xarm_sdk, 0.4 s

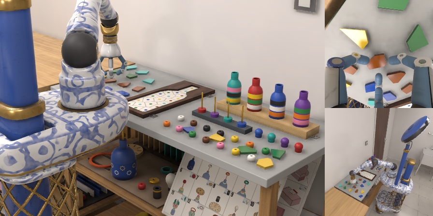R 495 412 25, 0 -1 -100, 35 -94 0, 46, tips 0 -31 133, 27 16 133, -27 15 132. Base. Camera -812 -1275 708, 64 67 -36, 72 -69 0
arm.set_servo_cartesian([494.7, 412.5, 24.7, 179.8, 0.3, 20.7])
arm.set_gripper_position(277)
arm.move_thumb(0.0, -31.3, 132.8)
arm.move_index(26.9, 15.6, 132.5)
arm.move_middle(-26.9, 15.4, 132.4)
base.move(0.0, 0.0, 0.0)

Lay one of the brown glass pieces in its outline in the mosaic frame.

arm.set_servo_cartesian([494.6, 411.9, 22.4, 179.9, 0.1, 20.5])
arm.move_thumb(0.0, -30.9, 132.7)
arm.move_index(26.2, 15.4, 132.6)
arm.move_middle(-27.1, 15.6, 132.7)
base.move(0.1, 0.2, 0.0)
